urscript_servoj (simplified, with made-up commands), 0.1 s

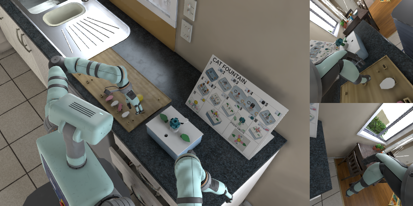R joints 153 105 -104 129 -145 144 -144, 365 -362 285, 0 0 -100, 64 -77 0, 81, tips 13 -10 103, 18 89 104, 3 90 105. L joints 60 86 -42 126 126 -69 -3, 408 202 83, 0 2 -100, -28 96 2, 32, tips 13 -17 104, 20 -62 105, 5 -62 105. Torso joints 213. Base. Camera 5 -535 1269, 35 48 -80, 81 -58 0
right: servoj([2.6671, 1.8343, -1.8236, 2.2516, -2.5364, 2.5048, -2.5052])
right: rq_move(0)
right: set_thumb([0.013, -0.010, 0.103])
right: set_index([0.018, 0.089, 0.104])
right: set_middle([0.003, 0.090, 0.105])
left: servoj([1.0466, 1.4957, -0.7388, 2.1916, 2.2062, -1.2035, -0.0508])
left: rq_move(153)
left: set_thumb([0.013, -0.017, 0.104])
left: set_index([0.020, -0.062, 0.105])
left: set_middle([0.005, -0.062, 0.105])
set_torso([0.213])
set_base([0.000, 0.000, 0.0000])

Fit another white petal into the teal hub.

right: servoj([2.6657, 1.8334, -1.8243, 2.2510, -2.5368, 2.5030, -2.5042])
left: servoj([0.8952, 1.5678, -0.6820, 2.1600, 2.3538, -1.1960, -0.3672])
left: rq_move(152)
left: set_index([0.020, -0.061, 0.105])
set_base([0.000, 0.000, 0.0001])
